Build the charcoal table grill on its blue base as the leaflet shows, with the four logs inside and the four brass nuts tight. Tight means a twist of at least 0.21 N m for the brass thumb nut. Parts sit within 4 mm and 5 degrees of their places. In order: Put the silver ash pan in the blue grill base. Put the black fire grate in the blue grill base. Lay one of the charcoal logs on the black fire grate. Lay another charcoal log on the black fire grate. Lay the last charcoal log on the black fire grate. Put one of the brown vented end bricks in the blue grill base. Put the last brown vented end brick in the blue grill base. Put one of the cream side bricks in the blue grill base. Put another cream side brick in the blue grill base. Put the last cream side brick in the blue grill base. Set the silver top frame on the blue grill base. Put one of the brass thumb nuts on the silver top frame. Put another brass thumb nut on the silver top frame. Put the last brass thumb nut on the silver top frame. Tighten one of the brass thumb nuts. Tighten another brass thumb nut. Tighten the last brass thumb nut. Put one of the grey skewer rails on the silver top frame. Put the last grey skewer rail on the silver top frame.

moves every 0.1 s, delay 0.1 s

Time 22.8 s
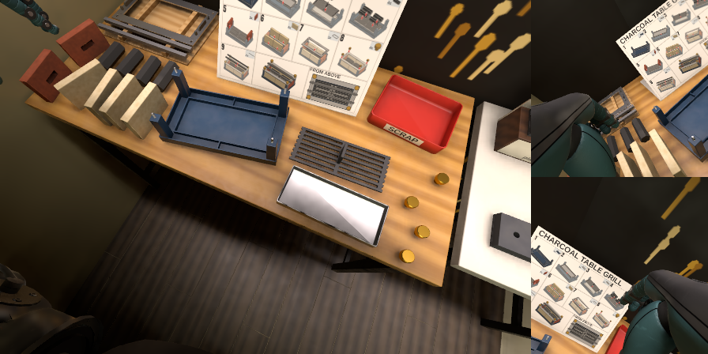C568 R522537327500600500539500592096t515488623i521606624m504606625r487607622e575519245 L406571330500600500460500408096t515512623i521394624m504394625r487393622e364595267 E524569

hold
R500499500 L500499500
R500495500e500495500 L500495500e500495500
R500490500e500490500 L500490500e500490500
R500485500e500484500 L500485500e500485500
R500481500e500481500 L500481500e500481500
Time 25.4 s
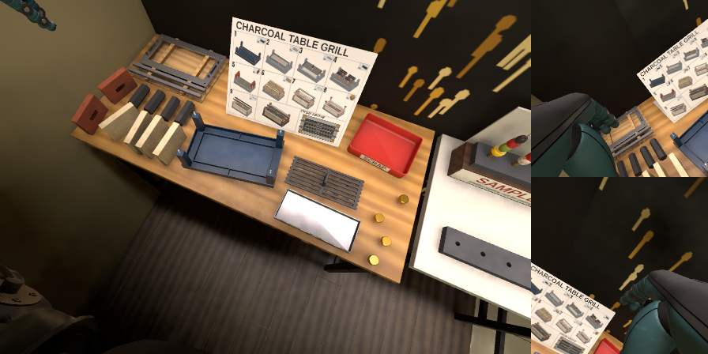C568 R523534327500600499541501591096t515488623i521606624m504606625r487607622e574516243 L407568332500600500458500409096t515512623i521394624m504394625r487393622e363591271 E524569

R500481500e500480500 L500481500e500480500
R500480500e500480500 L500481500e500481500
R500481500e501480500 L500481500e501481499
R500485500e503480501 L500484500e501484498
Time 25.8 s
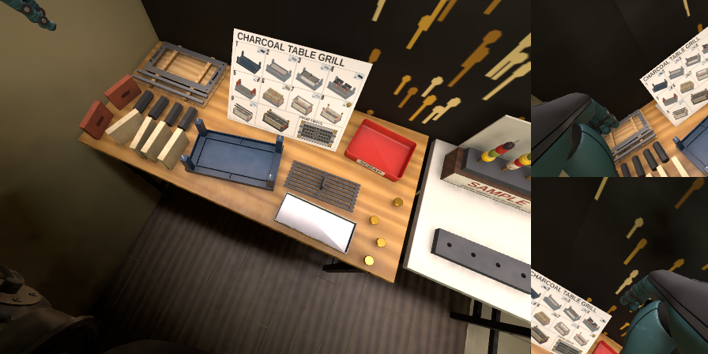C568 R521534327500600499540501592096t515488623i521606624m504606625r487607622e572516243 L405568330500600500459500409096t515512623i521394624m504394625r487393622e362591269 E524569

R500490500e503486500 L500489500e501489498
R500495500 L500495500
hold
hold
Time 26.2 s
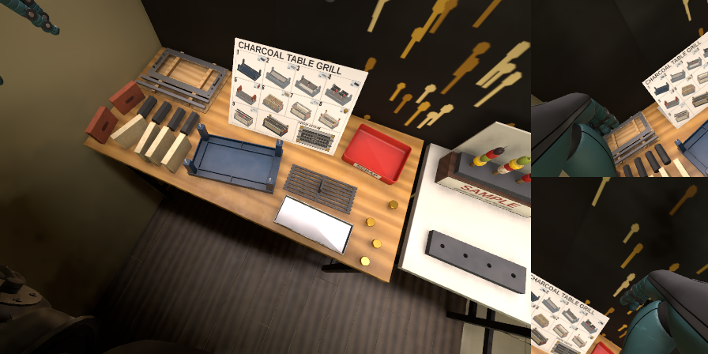C568 R524538326500600500541500591096t515488623i521606624m504606625r487607622e575519243 L408571332500600500458500409096t515512623i521394624m504394625r487393622e364595270 E524569

hold
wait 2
R499500500500500501500
R497502499499500503500
R493504499499499505500
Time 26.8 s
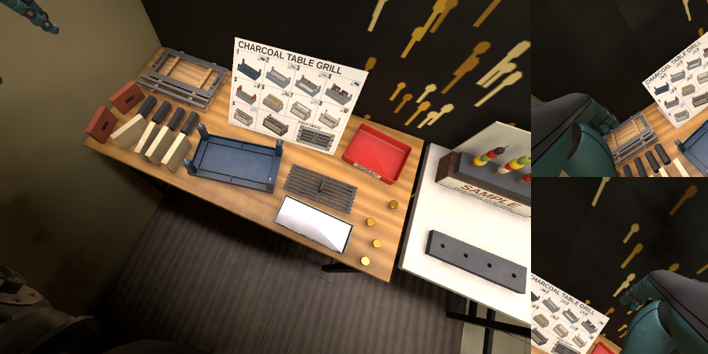C568 R523537326499600499541501591096t515488623i521606624m504606625r487607622e575519243 L408571332500600500458500409096t515512623i521394624m504394625r487393622e364595270 E524569

R490507498498498508500
R486508498497498511500
R483509496496499514500e505507503
R479510495495499516500e506508503
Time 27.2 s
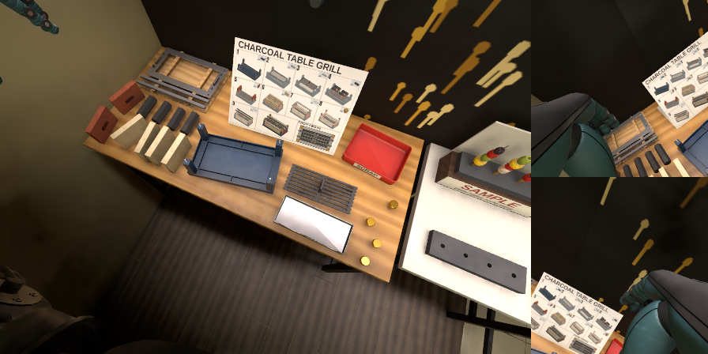C568 R518540325486599496538509592096t515488623i521606624m504606625r487607622e577522244 L408571332500600500458500409096t515512623i521394624m504394625r487393622e364595270 E524569

R477510493494499519500e508511504
R473508491492498522500e509515505
R471505488491499525500e510517505
R470502486489500527500e511519505
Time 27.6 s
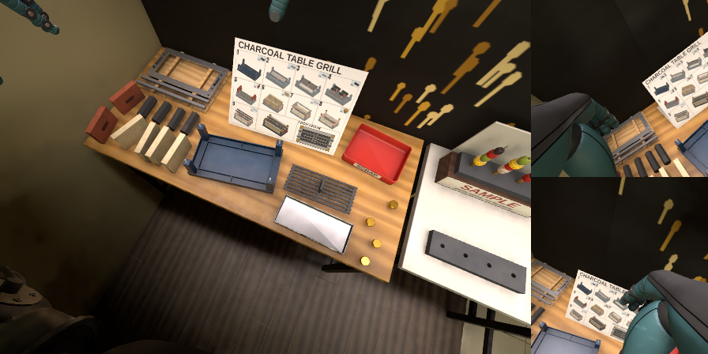C568 R506544322458590486531528591096t515488623i521606624m504606625r487607622e581528246 L408571332500600500458500409096t515512623i521394624m504394625r487393622e364595270 E524569

R470498484487501530500e512521505
R471492483485501532500e513523504
R474486481482502534500e513525504
R478479481479503535500e513527504
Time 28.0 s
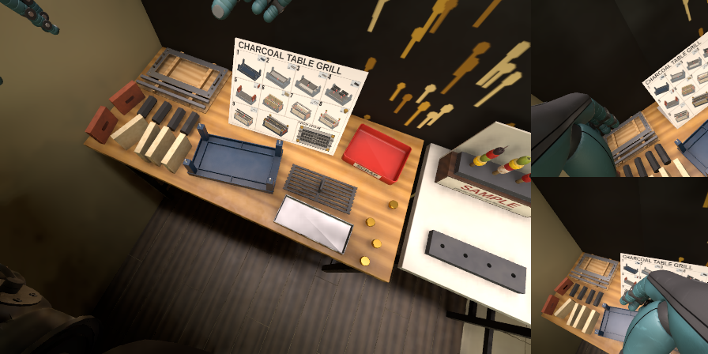C568 R492541314424559473514555582096t515488623i521606624m504606625r487607622e586537248 L408571332500600500458500409096t515512623i521394624m504394625r487393622e364595270 E524569

R482473481476503536500e513530503
R489467483473503537500e513531502
R498462485469503538500e513534501
R506459488465502538500e512536500
